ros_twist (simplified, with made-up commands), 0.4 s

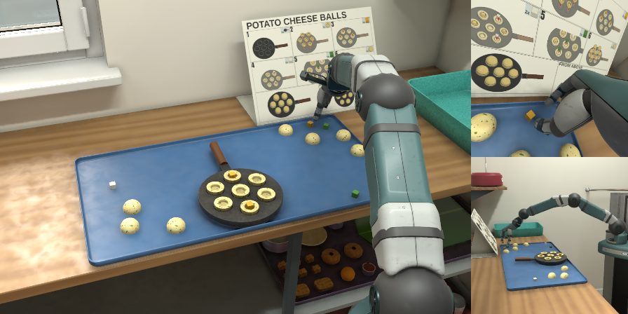R 508 -621 54, 25 6 -97, 26 -97 0, 16, tips 15 25 124, 16 69 125, 6 43 74. Base. Camera -2 562 775, 46 -68 -57, -83 -56 1

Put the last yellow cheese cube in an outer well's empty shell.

twist: {linear: {x: 0.028, y: 0.005, z: -0.036}, angular: {x: 0.00, y: 0.00, z: 0.02}}
gripper: {position: 0.016}
thumb: {thumb_x: 0.000, thumb_y: 0.000, thumb_z: 0.000}
index: {index_x: 0.000, index_y: 0.000, index_z: 0.000}
middle: {middle_x: 0.000, middle_y: 0.000, middle_z: 0.000}
cmd_vel: {linear: {x: 0.000, y: 0.000}, angular: {z: 0.000}}
